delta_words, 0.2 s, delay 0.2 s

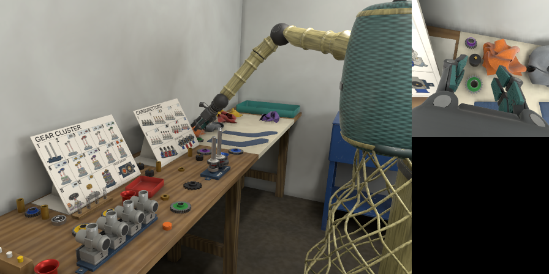R -36 505 1979, -55 73 40, 59 0 81, 63. Base. Camera 601, 1 28 96, 100 -2 0

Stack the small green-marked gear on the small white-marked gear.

R right 1 down 24 near 2 tipaway 0 B500500500
